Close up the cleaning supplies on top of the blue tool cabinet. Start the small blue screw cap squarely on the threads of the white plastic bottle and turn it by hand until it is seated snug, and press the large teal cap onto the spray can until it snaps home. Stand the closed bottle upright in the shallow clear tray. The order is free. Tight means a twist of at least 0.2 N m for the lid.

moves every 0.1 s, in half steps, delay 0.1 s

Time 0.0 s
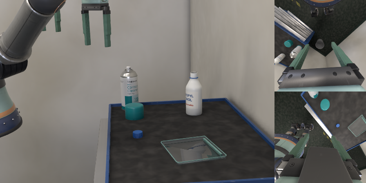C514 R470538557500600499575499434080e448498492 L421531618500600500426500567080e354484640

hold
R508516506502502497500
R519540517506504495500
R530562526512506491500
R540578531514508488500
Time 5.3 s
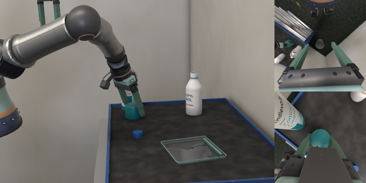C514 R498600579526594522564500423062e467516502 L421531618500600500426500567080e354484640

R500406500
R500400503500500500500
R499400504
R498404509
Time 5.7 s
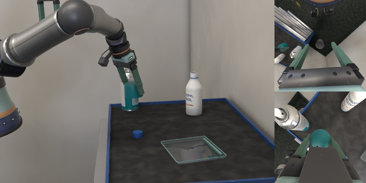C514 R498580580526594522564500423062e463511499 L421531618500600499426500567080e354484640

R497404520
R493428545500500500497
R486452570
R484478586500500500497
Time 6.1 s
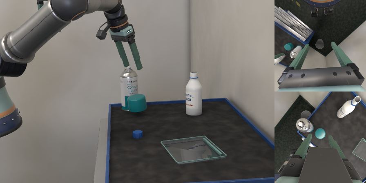C514 R497560585526594522564500423057e459501504 L421531618500600500426500567080e354484640

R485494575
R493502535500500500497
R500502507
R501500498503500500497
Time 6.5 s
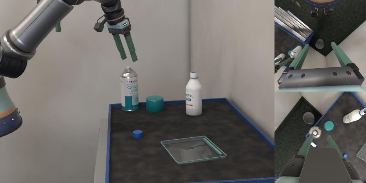C514 R494557599526594521564499423051e459494518 L421531618500600500426500567080e354484640

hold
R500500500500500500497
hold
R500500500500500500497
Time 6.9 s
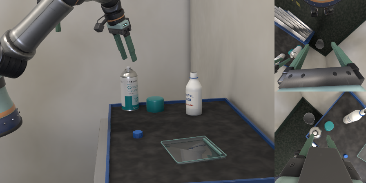C514 R494557599526594522564500423045e459494517 L421531618500600500426500567080e354484640

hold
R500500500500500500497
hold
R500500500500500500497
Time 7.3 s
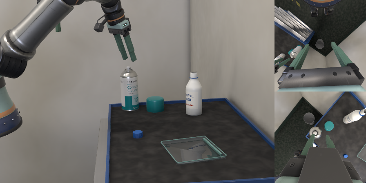C514 R494557599526594522564500423039e459494517 L421531618500600500426500567080e354484640

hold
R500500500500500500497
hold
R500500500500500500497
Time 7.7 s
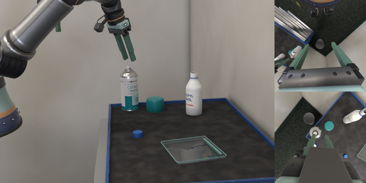C514 R494557599526594522564500423033e459494517 L421531618500600500426500567080e354484640

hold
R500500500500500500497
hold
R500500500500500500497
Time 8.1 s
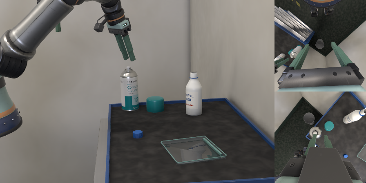C514 R494557599526594522564500423027e459494517 L421531618500600500426500567080e354484640

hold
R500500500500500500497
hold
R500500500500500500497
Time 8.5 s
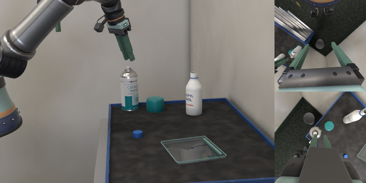C514 R494557599526594522564500423021e459494517 L421531618500600500426500567080e354484640

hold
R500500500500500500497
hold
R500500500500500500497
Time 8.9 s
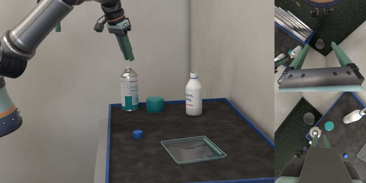C514 R494557599526594522564500423015e459494517 L421531618500600500426500567080e354484640

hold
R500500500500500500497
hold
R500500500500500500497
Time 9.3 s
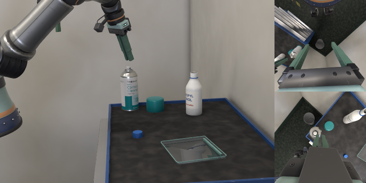C514 R494557599526594522564500423008e459494517 L421531618500600500426500567080e354484640

hold
R503504492501498498517
R512520474502492497500
R521536456505486494540
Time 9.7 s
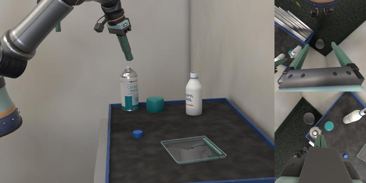C514 R494557598527594522564500423005e459495516 L421531618500600499426500567080e354484640

R534550446509480492532
R543560447510478490540
R556568467510476490540
R562570492509476492539
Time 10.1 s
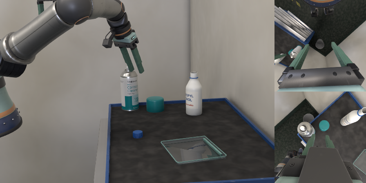C514 R501568587528591532574500433041e462508501 L421531618500600499426500567080e354484640

R556574516510478493500
R544570529510480493500
R524558531506488495500
R508540526
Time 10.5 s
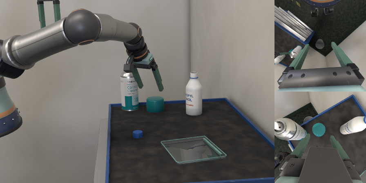C514 R513584589526586543585501447077e467519500 L421531618500600500426500567080e354484640

R501518516
R499504504
hold
hold
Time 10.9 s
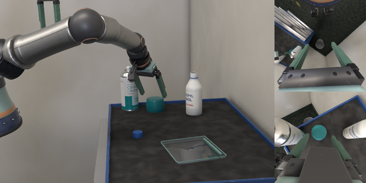C514 R514590592526586544586500448080e469518504 L421531618500600500426500567080e354484640

hold
R501516511
R504534521
R508544526
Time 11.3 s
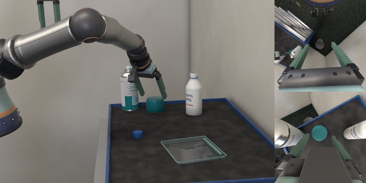C514 R514592594526586544586500448080e469518506 L421531618500600500426500567080e354484640

R510544526
R510536520
R507526513
R504514508
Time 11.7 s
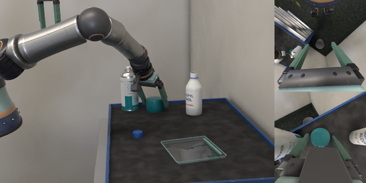C514 R516601599526586544586500448080e472518514 L421531618500600500426500567080e354484640

hold
hold
R500498500500500500497
R500500500500500500496
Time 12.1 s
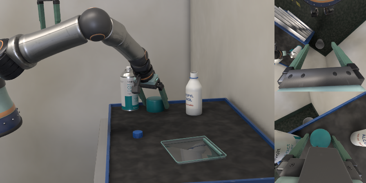C514 R517602599527586544586500448080e473518516 L421531618500600500426500567080e354484640

hold
R501500498500500500497
hold
R500500500500500500497
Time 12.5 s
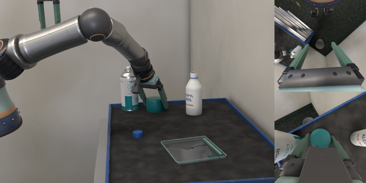C514 R517602599526586544586500448073e473518516 L421531618500600500426500567080e354484640

hold
R500500500500500500497
hold
R500500500500500500497
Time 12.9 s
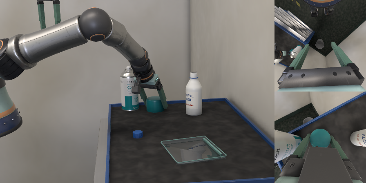C514 R517602599526586544586500448067e473518516 L421531618500600500426500567080e354484640

hold
hold
R500500500500500500497
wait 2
R501472498
R501442498
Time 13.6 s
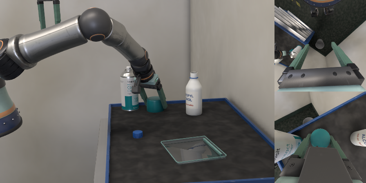C514 R517602599527586544586500448064e473518516 L421531618500600500426500567080e354484640

R501420498
R503408500500502500500
R504402498500510500500
R503400500500516500500
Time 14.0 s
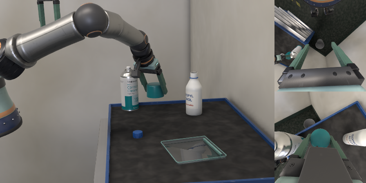C514 R517586599527586544585500448064e470514512 L421531618500600500426500567080e354484640

R497400500500520500500
R486406505500522500500
R463426512499522502500
R438452518497520500500
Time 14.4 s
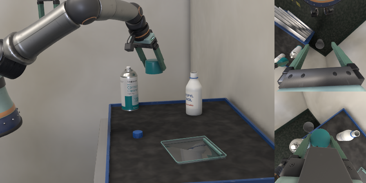C514 R516564599533585540577500436064e465505512 L421531618500600500426500567080e354484640

R425476523498520499500
R419494523500518500500e476462522
R434502520500512503500
R456504514e496490512
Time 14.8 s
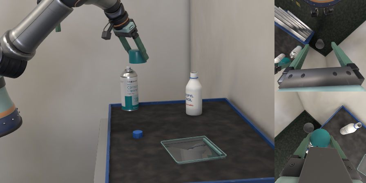C514 R501557604539585534566499425064e459495516 L421531618500600500426500567080e354484640

R474502508e505504504
R488502503e508510499
Re506506499
hold
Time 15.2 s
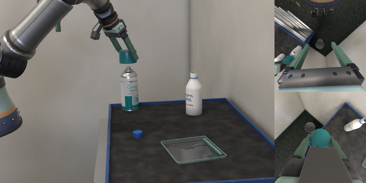C514 R494557606539586533565500424064e459494517 L421531618500600500426500567080e354484640

hold
hold
R500500500500502500500
hold
hold
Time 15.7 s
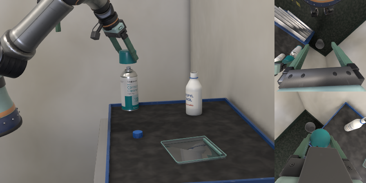C514 R494557606539586533564500423064e459494517 L421531618500600500426500567080e354484640

R503520500
R504542501
R504550501
R503544500
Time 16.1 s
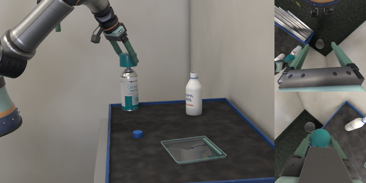C514 R495561606539586533564500423064e460495518 L421531618500600500426500567080e354484640

R498536499
R498526499
R500514500500500500496
R500512500499500502508
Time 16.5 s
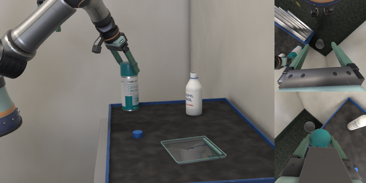C514 R495568606540585534564500423065e462496519 L421531618500600500426500567080e354484640

hold
hold
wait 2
R500488500
R500468500
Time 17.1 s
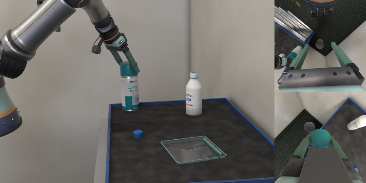C514 R495569606540585533564500423065e462496519 L420531618500600500426500567080e354484640

R502456501
R500460500
R500476500
R502490501
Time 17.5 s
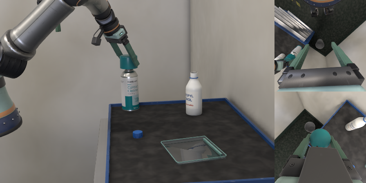C514 R495561606539586533564500423065e460495518 L421531618500600500426500567080e354484640

R500496500
hold
hold
hold
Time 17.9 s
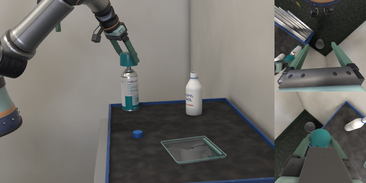C514 R495560606539586533564500423065e460494518 L421531618500600500426500567080e354484640

hold
R500520500
R502536501
R503540500
R501532498
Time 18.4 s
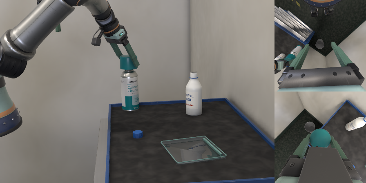C514 R495564606539586533564500423065e460495519 L421531618500600500426500567080e354484640

R498528499
R500520500
R500512500
hold
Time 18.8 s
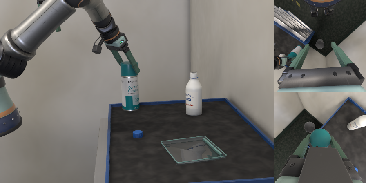C514 R495569606540585533564500423065e461496520 L420531618500600500426500567080e354484640

hold
R500490500
R500468500
R502456501
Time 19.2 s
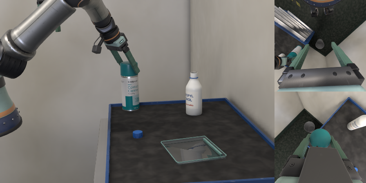C514 R495568606540586533564500423065e461496519 L421532618500600500426500567080e354484640

R500460500
R500476500
R502488501
R500496500
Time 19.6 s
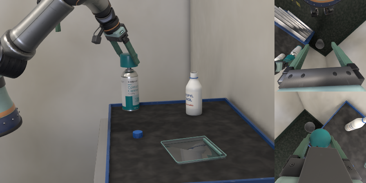C514 R495560606539586533564500423065e460495518 L421531618500600499426500567080e354484640

hold
hold
hold
hold
R502518501
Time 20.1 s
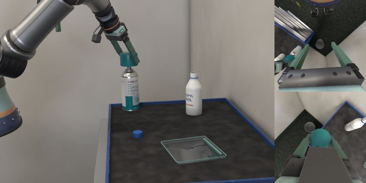C514 R495560606539586533564500423065e460494518 L421531618500600500426500567080e354484640

R503536500e512514504
R503540500
R502534501
R500528500
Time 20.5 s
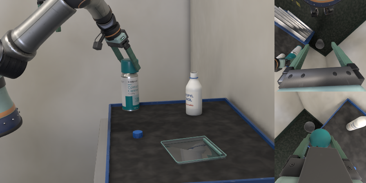C514 R496567606539586533564500423065e461496519 L421531618500600500426500567080e354484640

R498522499
R498516499
hold
hold
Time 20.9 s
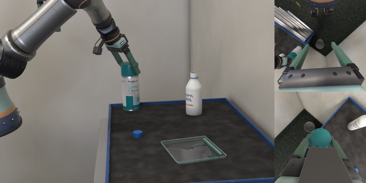C514 R496570606540585533564500424065e462497520 L421531618500600500426500567080e354484640

hold
R501510498499500502492
R501512498
R501520498
R501530498500500503500
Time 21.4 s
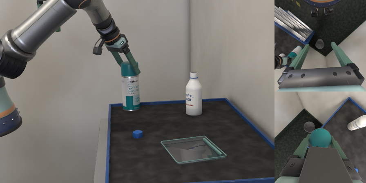C514 R496570606540585533565499424064e462497520 L420531618500600500426500567080e354484640

R500542497
R500550497
R500552497
hold
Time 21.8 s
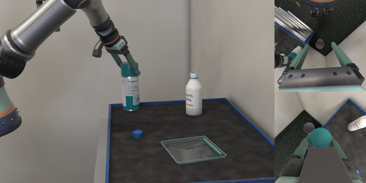C514 R496571607542584534565499424065e462497520 L420531618500600500426500567080e354484640

hold
R500526497
R500506497
R500496497
R498488499
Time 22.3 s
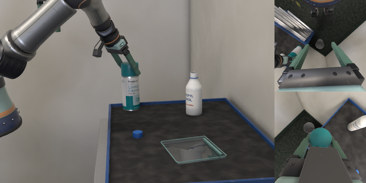C514 R496571607541585534565499424064e462497520 L421532618500600499425500567080e354484640

hold
R502490501
hold
R500496500
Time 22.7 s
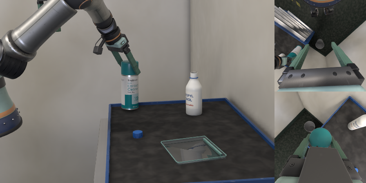C514 R496570606539586533565500424064e462497519 L421531618500600499426500567080e354484640

hold
hold
hold
R498506499
R498512499
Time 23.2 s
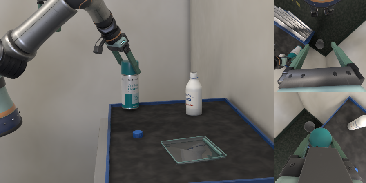C514 R496569606539586533565500424064e462497519 L421531618500600500426500567080e354484640

hold
R500502500500500500516
hold
hold
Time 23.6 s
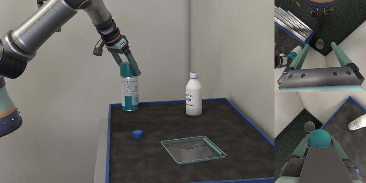C514 R496571606539586534565500424073e462497520 L421531618500600500426500567080e354484640

hold
hold
hold
R493472492
R488442483
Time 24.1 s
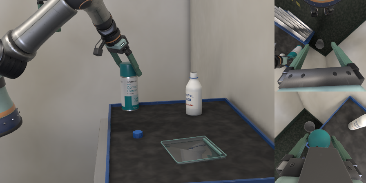C514 R496571606539586533564500424080e462497520 L421531618500600499426500567080e354484640

R502424468497502500500
R526424460495504504500
R560446455495504506500
R585476455494506508500
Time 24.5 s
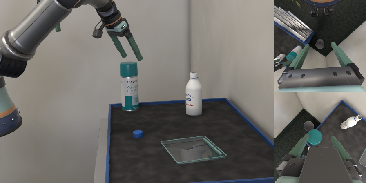C514 R498555599538587531563500422080e459496512 L421531618500600499426500567080e354484640

R597496456494506508500
R597504459494506508500
R599512457494506505500
R596522460494506505500
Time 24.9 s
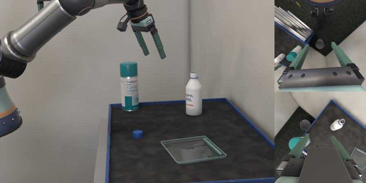C514 R519554588533591525560501420080e463501512 L421531618500600500426500567080e354484640

R591536464495506506500
R582542465495506506500
R565540472495504504500
R545530481
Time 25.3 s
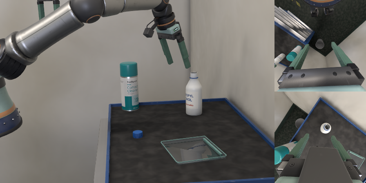C514 R538562580528594520556501417080e468506519 L421531618500600500426500567080e354484640

R523516493
R510504497
hold
hold
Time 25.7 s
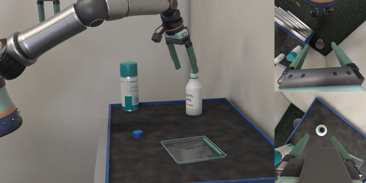C514 R542565578528594519556500417080e470509522 L421531618500600500426500567080e354484640

hold
R506522499
R513544500
R520564503
R525574507502502501497
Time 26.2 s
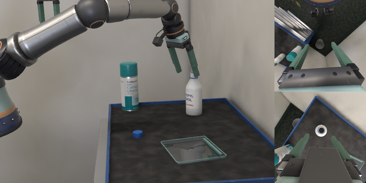C514 R544570578528594519556500417080e471511522 L421531618500600500426500567080e354484640

R523570510
R519560512e515538517
R513546513501498498497e514536511
R510532507e509528505
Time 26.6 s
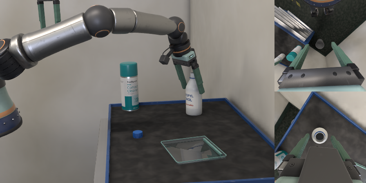C514 R548585580528594519555500417077e475518527 L421531618500600500426500567080e354484640

R506516502e506518502
Re503506500
hold
R497500500500500500497
